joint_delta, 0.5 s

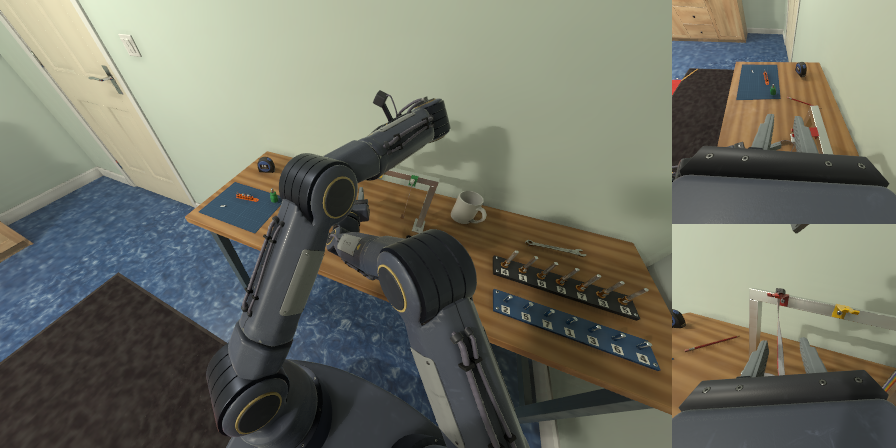R joints -57 68 -16 80 -133 48 -45, 619 228 149, 96 26 -6, 27 -93 24, 44. L joints -27 49 -8 47 -69 102 -84, 619 241 291, 12 82 -56, 99 -14 0, 28. Torso joints 413. Camera 61 34 629, 62 28 -73, 41 -91 0

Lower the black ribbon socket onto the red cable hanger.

R455442506608513548515500 L491481500524502506507500
